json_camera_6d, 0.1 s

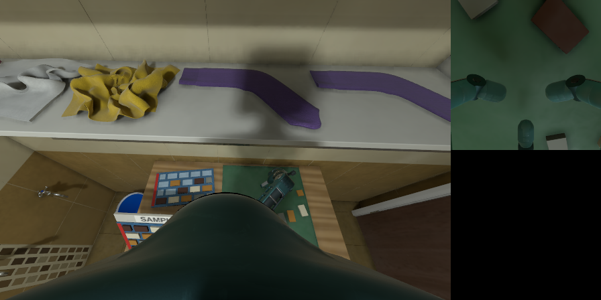R 267 206 869, 1 54 84, -24 82 -52, 47, tips 0 -31 136, 27 16 137, -28 16 136. Base. Head 0 57. Camera 892, 0 -54 -84
{"arm": {"position": [0.267, 0.206, 0.869], "rotation": [0.971, 0.196, -0.136, -0.239, 0.817, -0.524], "gripper": 0.047, "thumb": [0.000, -0.031, 0.136], "index": [0.027, 0.016, 0.137], "middle": [-0.028, 0.016, 0.136]}, "base": [0.000, 0.000, 0.000], "head": [0.001, 1.000]}

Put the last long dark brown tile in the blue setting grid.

{"arm": {"position": [0.316, 0.211, 0.868], "rotation": [0.942, 0.277, -0.187, -0.334, 0.793, -0.509], "gripper": 0.047, "thumb": [0.000, -0.032, 0.136], "index": [0.027, 0.016, 0.137], "middle": [-0.028, 0.016, 0.136]}, "base": [0.000, 0.000, 0.000], "head": [0.004, 1.000]}
